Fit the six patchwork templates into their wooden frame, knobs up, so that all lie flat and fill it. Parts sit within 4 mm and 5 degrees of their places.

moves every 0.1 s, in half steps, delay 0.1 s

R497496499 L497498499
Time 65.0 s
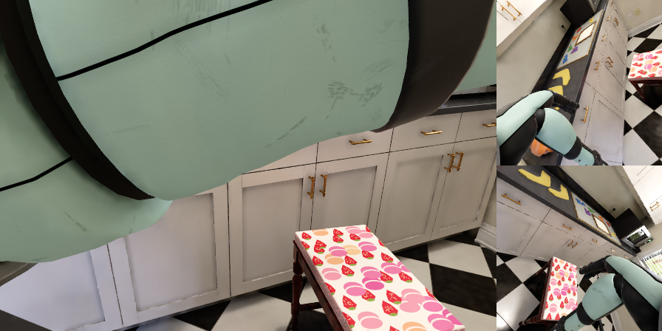C520 R518516369500600500533500594080t513490603i518589604m503590605e548479282 L432507415500600500467500406081t513510603i518411604m503411605e350474384

L497500499
L496508499497500499500
L494522500494498500500
L491540503488498502500e500528511
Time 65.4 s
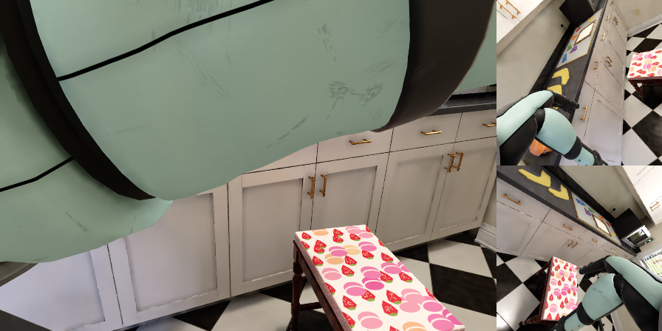C520 R518516369500600500533500594080t513490603i518589604m503590605e548479282 L432509415500600498467498405081t513510603i518411604m503411605e350475384

L485558505484496501500e495548517
L480574505481494500500e491558516
L475590502477494500500e488566515
L470604498471492502500e483576512
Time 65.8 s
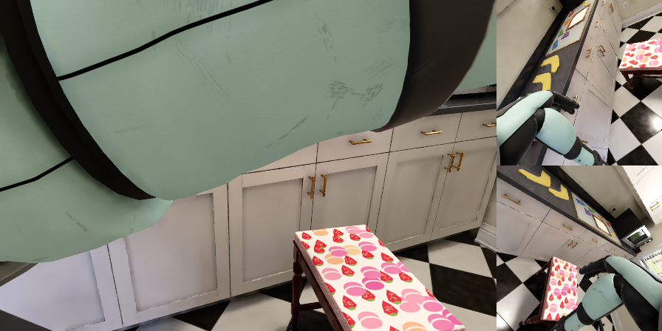C520 R518516369500600500533500594080t513490603i518589604m503590605e548479282 L428524416499599485471485406081t513510603i518411604m503411605e348484387

L463614492469490502500e482586508
L456628483466488501500e475596502
L450636473462486500500e468602492
L442642461460484501500e464606483
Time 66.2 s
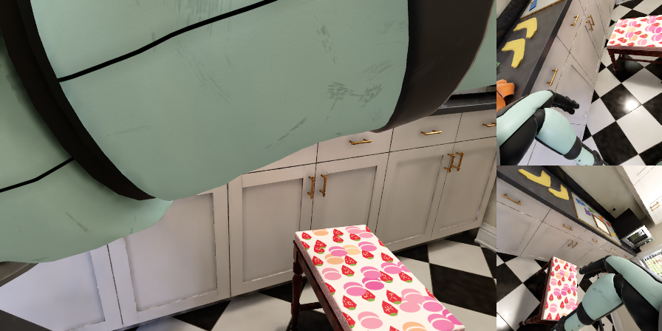C520 R518516369500600500533500594080t513490603i518589604m503590605e548479282 L420551413501592460479461410081t513510603i518411604m503411605e343503389

L434646449459482504500e458610470
L427646436457480504500e455610456
L420644422457478504500e449604444
R499498496 L412640406457476504500e446598430
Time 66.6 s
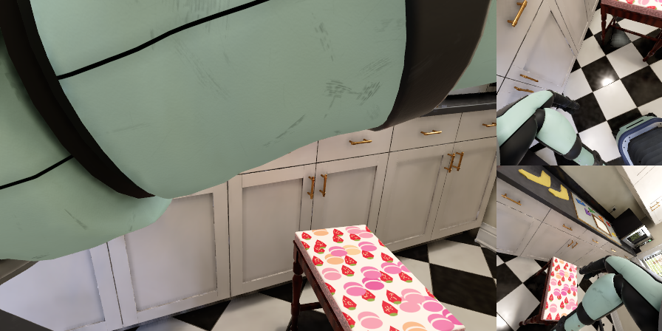C520 R517516369500600500533500594080t513490603i518589604m503590605e548479282 L405584400507574433492434426081t513510603i518411604m503411605e333527382

L409630392456474507500e444588418
L406618382456472509500e444576407
L405606372459472510500e444566399
L404592364460472512500e445550392
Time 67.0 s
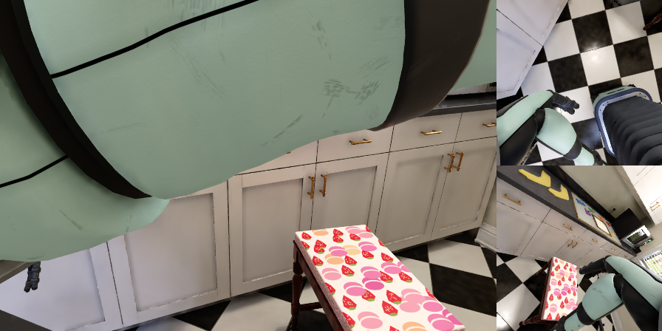C520 R517516368500600500533500594080t513490603i518589604m503590605e548479282 L385612375520549415509413452081t513510603i518411604m503411605e320546363

L405576360462472511500e449536391
L408560356464474512500e453520389
L412546357465474514500e459510394
L418532361467476516500e463498399
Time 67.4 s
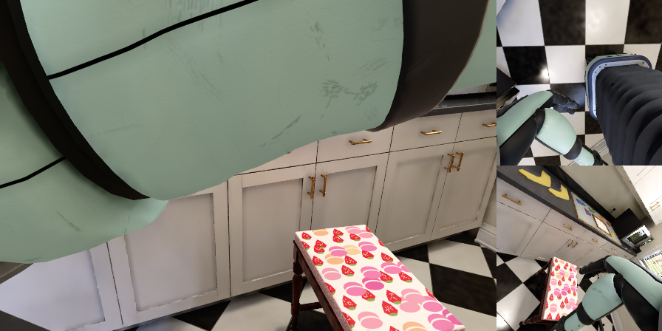C520 R517516368500600500533500594080t513490603i518589604m503590605e548480282 L365627343536526410524405483081t513510603i518411604m503411605e308555338

L424520368471478514500e470490407
L435508379475482513500e475482416
L442500389477484514500e479480427
L449496403479486514500e482478436
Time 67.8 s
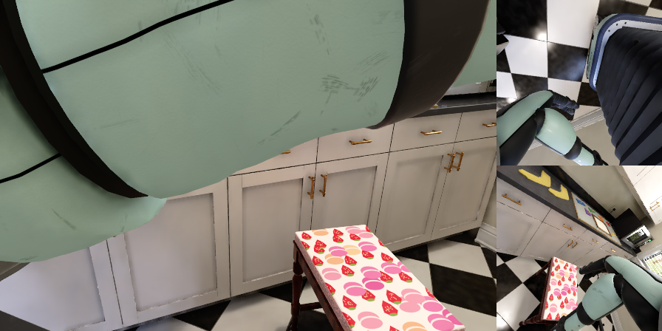C520 R517516368500600500533500594080t513490603i518589604m503590605e548479282 L349631315549511414535407508081t513510603i518411604m503411605e301552316

L457492420482488510500e488480447
L467488435486490507500e492480458
L477490453489494506500e495486472
L485494469495496504500
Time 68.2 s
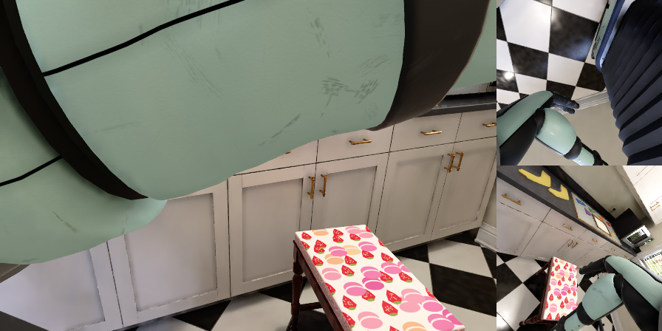C520 R517516368500600500533500594080t513490603i518589604m503590605e548479282 L341629299556504418540411523081t513510603i518411604m503411605e298547304

L493496486499498503500
hold
hold
hold
hold
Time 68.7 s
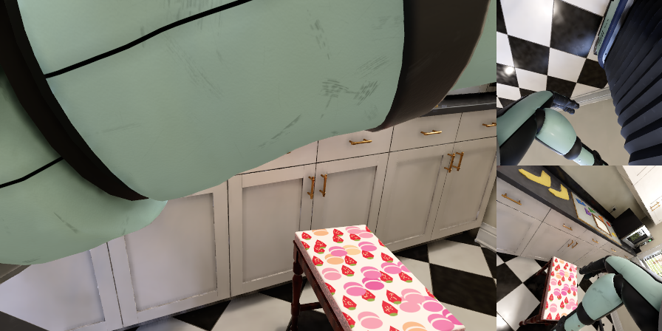C520 R517516369500600500533500594080t513490603i518589604m503590605e548480282 L340628296557504418542413525081t513510603i518411604m503411605e297546301

L499496498
hold
L499496498
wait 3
B503499502
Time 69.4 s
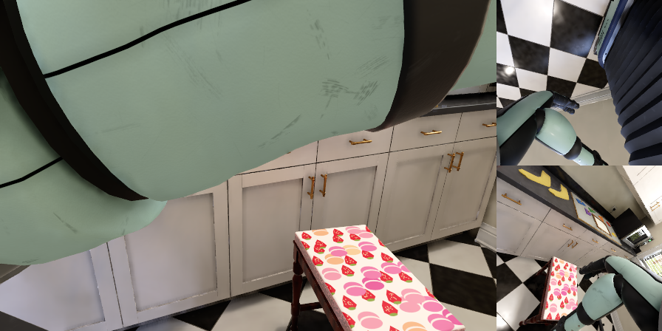C520 R517516369500600500533500594080t513490603i518589604m503590605e548480282 L340628296557504418542413525081t513510603i518411604m503411605e297546301

B508497504
B513494507
B519491511
B524489514
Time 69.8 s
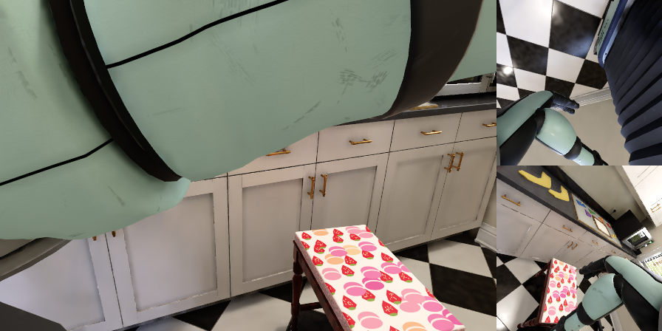C520 R518516373500600500531500595080t513490603i518589604m503590605e550480287 L342628297559504419541412525081t513510603i518411604m503411605e299546302

B529487516
B534486519
B539484522
B543482524
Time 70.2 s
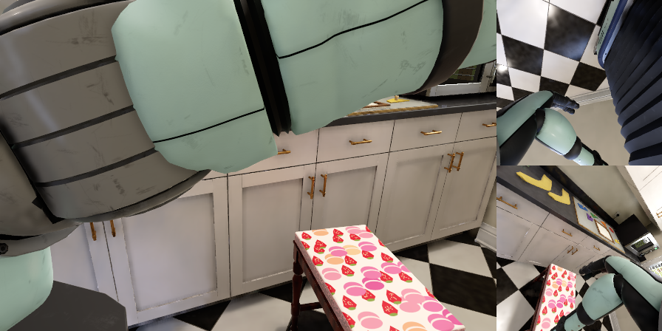C520 R524516390500600500526500597080t513490603i518589604m503590605e559480304 L352628305563504423540412527081t513510603i518411604m503411605e307546307

B547480526
B551478528
B555477530
B558476532
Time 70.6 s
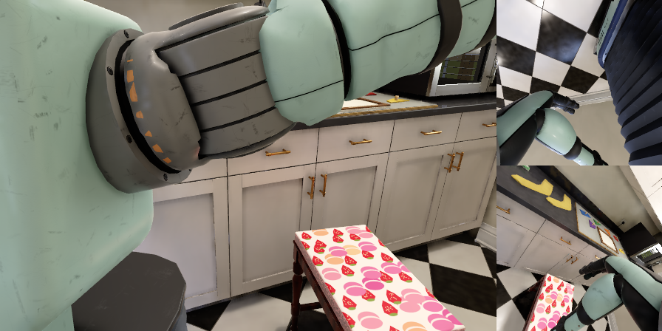C520 R530516416500600500518500598080t513490603i518589604m503590605e571480332 L365628317569504428537412531081t513510603i518411604m503411605e320546315

B560475534
L500498500 B562475535
B564474535
B566473536
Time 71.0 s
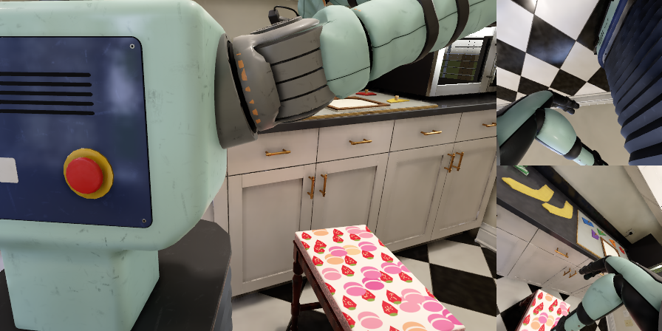C520 R534516451500600500507500600080t513490603i518589604m503590605e584480370 L381628334577504436534412535081t513510603i518411604m503411605e336546327

B566473537
B566473537
B566473537
B565473536
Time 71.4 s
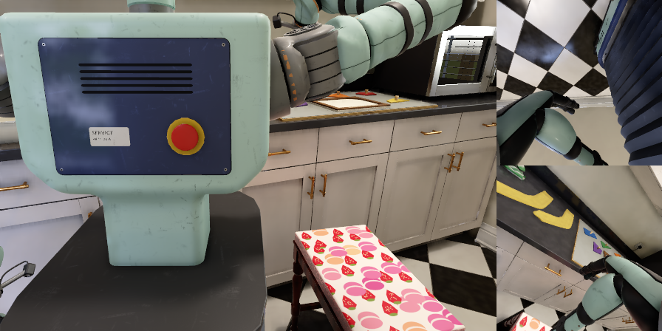C520 R534516488500600500496500600080t513490603i518589604m503590605e593480413 L396628355583504445530413538081t513510603i518411604m503411605e352546342

B564473535
B563474535
B561475534
B558476532
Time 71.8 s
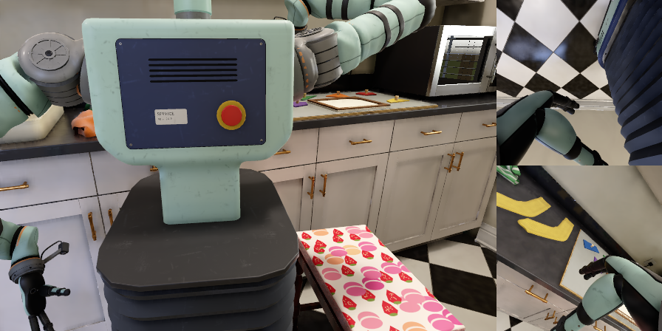C520 R531516523500600500485500599080t513490603i518589604m503590605e597480456 L408628375589504455525413541081t513510603i518411604m503411605e366546358

B555477530
B552479529
B548480527
B544481524
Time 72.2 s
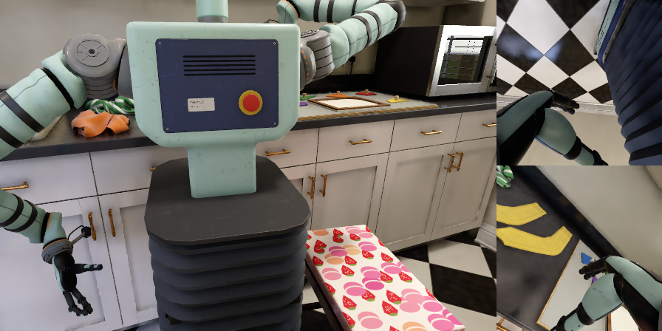C520 R524516553500600500476500597080t513490603i518589604m503590605e597479493 L416628394593504463521413544081t513510603i518411604m503411605e376546373

B539483522
B535486520
B530488517
B525489514
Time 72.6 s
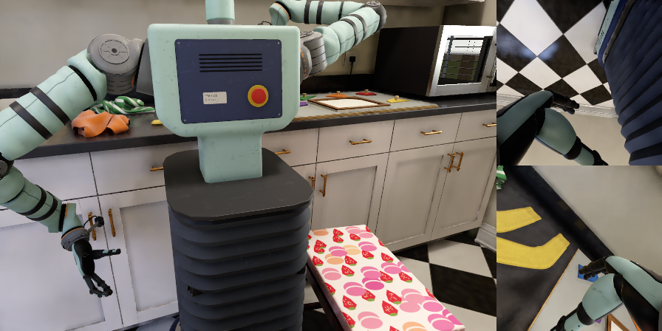C520 R518516573500600500469500595080t513490603i518589604m503590605e595479520 L420628408595504469518413545081t513510603i518411604m503411605e382546385

B520491511
B514494508
B508496505
hold
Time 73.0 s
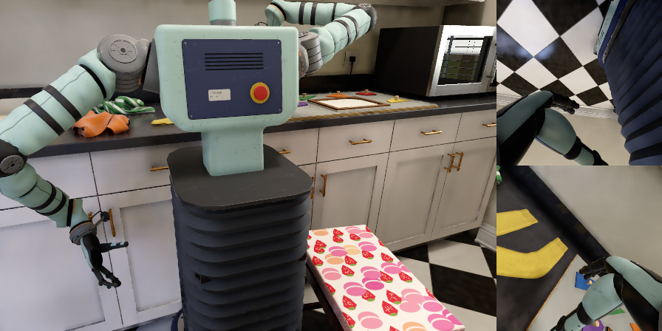C520 R515517583500600499466500594080t513490603i518589604m503590605e593479533 L422628414596504472517413546081t513510603i518411604m503411605e385546391

hold
hold
hold
hold
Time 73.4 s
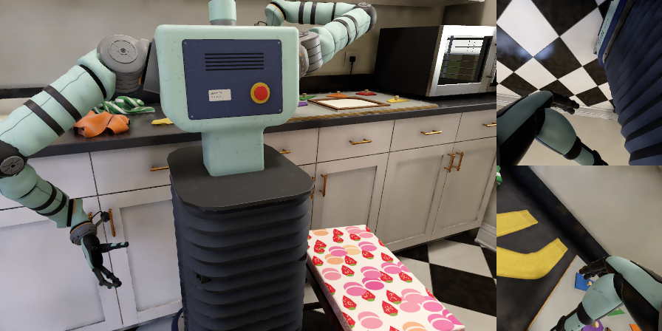C520 R515516582500600500466500594080t513490603i518589604m503590605e592479535 L422628414596504472517412545081t513510603i518411604m503411605e386546392

hold
hold
hold
hold
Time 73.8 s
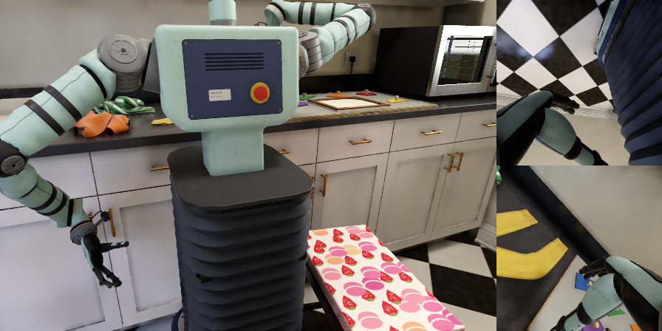C520 R515516583500600500466500594080t513490603i518589604m503590605e592480535 L422628414596504472517413545081t513510603i518411604m503411605e385546392

hold
B501499501
B503497501
B503496501
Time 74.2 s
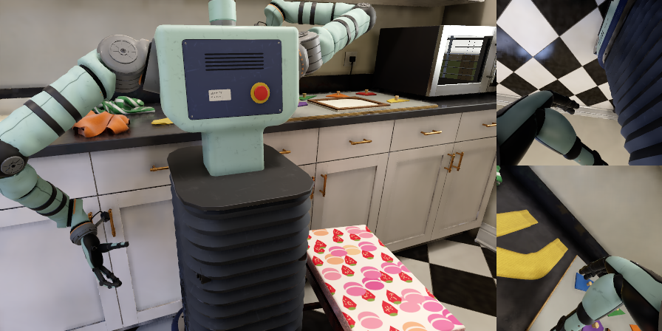C520 R514516583500600500466500594080t513490603i518589604m503590605e592480535 L422628414596504473517412545081t513510603i518411604m503411605e386546392

B504496501
B505495502
B505494502
B505494503
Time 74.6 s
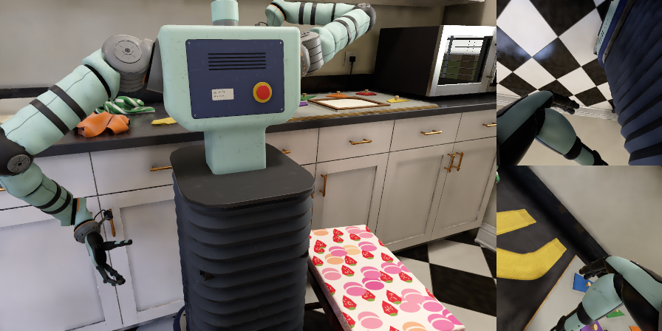C520 R515516586500600500466500594080t513490603i518589604m503590605e593480538 L424628417596504473516412545081t513510603i518411604m503411605e387546394

B506494503
B507493503
B507492503
B507492503
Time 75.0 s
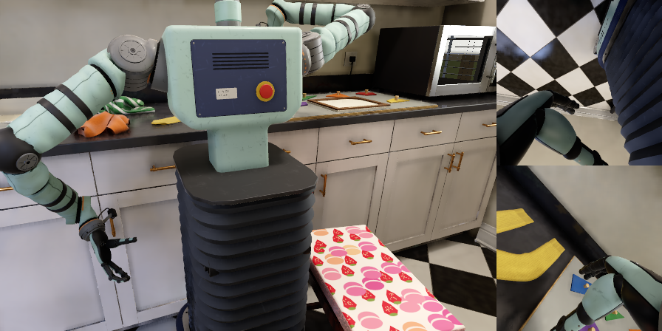C520 R516516589500600500465500594080t513490603i518589604m503590605e594480542 L426628420596504474516412546081t513510603i518411604m503411605e389546396

B507493502
B507493502
B506493503
B506493503
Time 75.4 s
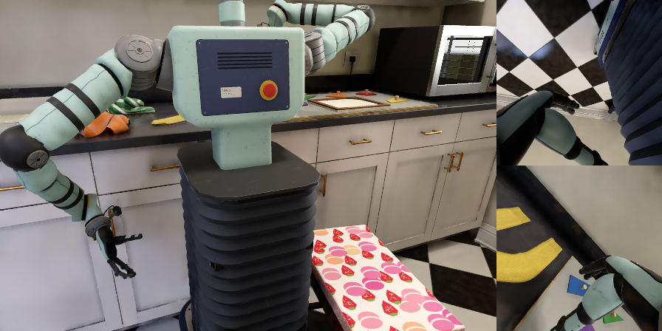C520 R517516594500600500464500593080t513490603i518589604m503590605e596480547 L428628423597504475516412546081t513510603i518411604m503411605e392546399

B506493503
B505494502
B505495502
B504496502
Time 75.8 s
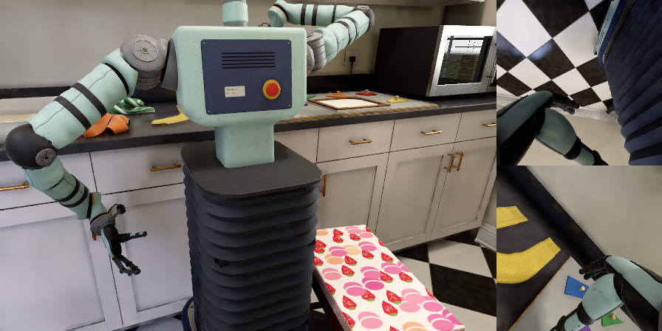C520 R518516597500600500463500593080t513490603i518589604m503590605e597480551 L430628426597504475515413546081t513510603i518411604m503411605e394546402

B503497501
B502497501
B502498501
hold
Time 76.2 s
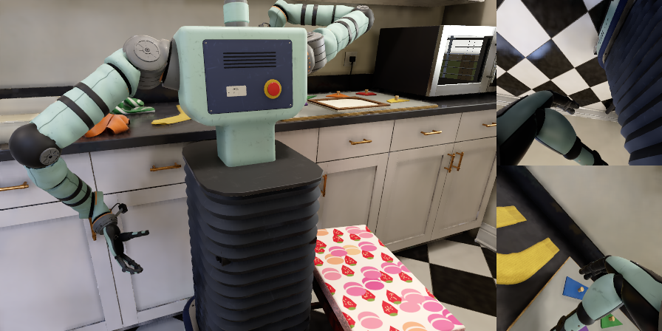C520 R518516599500600500463500593080t513490603i518589604m503590605e597480554 L431628427597504476515412546081t513510603i518411604m503411605e395546403

hold
hold
B501499500
B502498501
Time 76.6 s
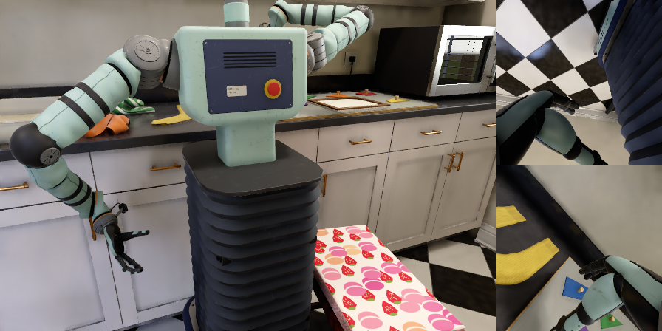C520 R518516599500600500463500593080t513490603i518589604m503590605e597480554 L431628428597504476515412546081t513510603i518411604m503411605e396546404

B502497501
B502497501
B503497501
B503497501
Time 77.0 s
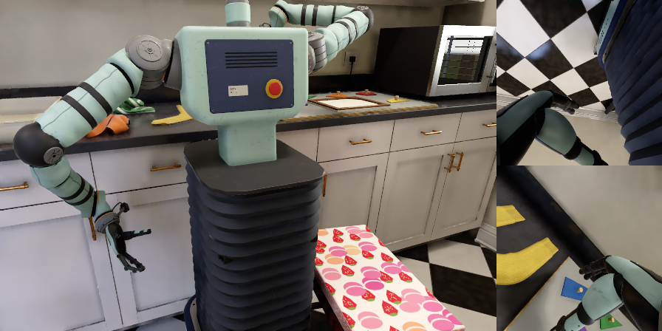C520 R518516601500600500463500593080t513490603i518589604m503590605e598480556 L432628429597504476515413546081t513510603i518411604m503411605e396546405

B503497501
B503496502
B503496502
B504496501
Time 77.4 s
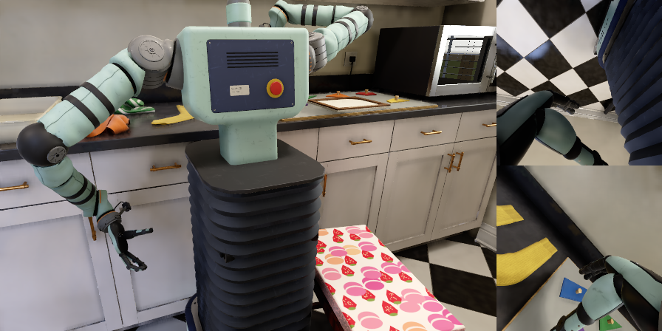C520 R518516603500600500462500593080t513490603i518589604m503590605e598480558 L433628430597504477515412546081t513510603i518411604m503411605e398546406

B504496501
B503497501
B503497501
B503497501
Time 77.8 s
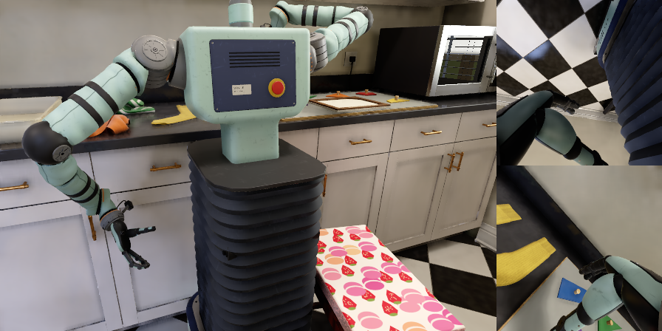C520 R519516605500600500462500592080t513490603i518589604m503590605e599480560 L434628432597504477515413546081t513510603i518411604m503411605e399546408

B500500500
hold
hold
hold
